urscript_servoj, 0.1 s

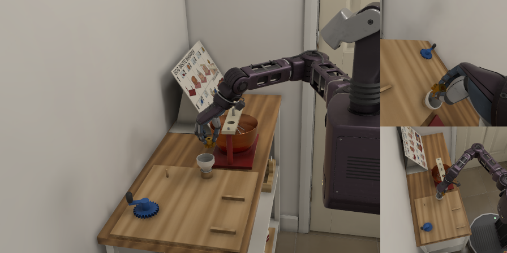R joints 91 74 -88 118 77 -57 24, 473 -238 165, 0 0 -100, 91 42 0, 15, tips 13 25 104, 18 54 106, 3 53 105, -11 47 102, -23 49 92. Torso joints 622. Base. Camera 102 884 806, 32 -84 -45, -94 -31 -9
servoj([1.5830, 1.2858, -1.5431, 2.0607, 1.3497, -1.0020, 0.4134])
rq_move(206)
set_thumb([0.013, 0.025, 0.104])
set_index([0.018, 0.054, 0.106])
set_middle([0.003, 0.053, 0.105])
set_ring([-0.011, 0.047, 0.102])
set_little([-0.023, 0.049, 0.092])
set_torso([0.622])
set_base([0.000, 0.000, 0.0000])

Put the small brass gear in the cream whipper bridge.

servoj([1.5991, 1.3892, -1.5004, 1.9621, 1.5379, -1.0246, 0.1180])
rq_move(252)
set_thumb([0.014, 0.037, 0.101])
set_index([0.018, 0.046, 0.103])
set_middle([0.003, 0.049, 0.104])
set_base([0.000, 0.000, -0.0001])
